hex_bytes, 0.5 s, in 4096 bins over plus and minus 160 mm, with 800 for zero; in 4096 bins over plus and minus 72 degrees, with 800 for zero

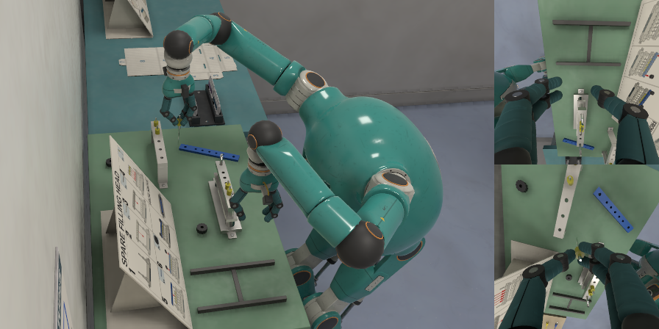R -106 992 1320, 1 100 1, 84 -1 54, 2, tips 0 -9 145, 12 11 147, -12 8 147. L 104 1009 991, 0 100 0, -98 0 -19, 42, tips 0 30 146, 12 -29 147, -12 -29 147. Base. Camera 1202, 6 65 76, 100 -8 0

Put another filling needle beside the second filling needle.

27A9A27697E1802802FFF800800800800800800800800800800800800800800800AAC800800800800800800800800800800800800
